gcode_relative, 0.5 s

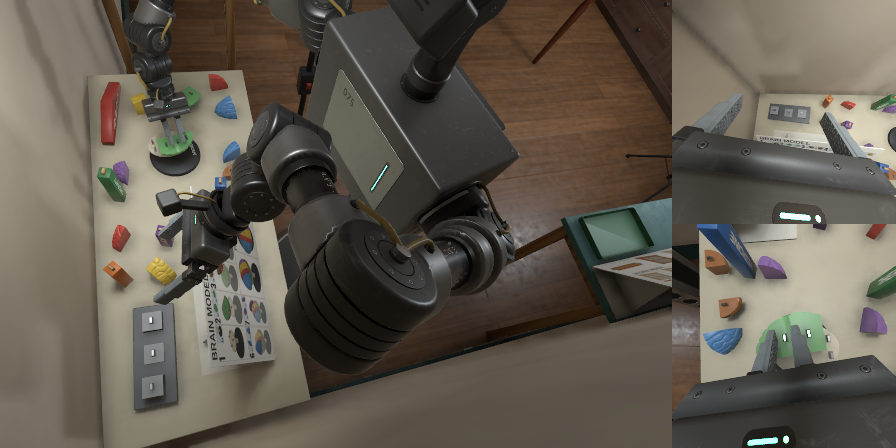R 376 -423 930, 2 50 -87, 100 -6 0, 20. L 513 59 1331, 71 -1 -71, -32 -89 -31, 110. Base. Camera 484 281 1955, -36 -24 -90, -85 48 21

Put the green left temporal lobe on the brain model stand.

T1 G91 G1 X-0.6 Y-2.2 Z14.0
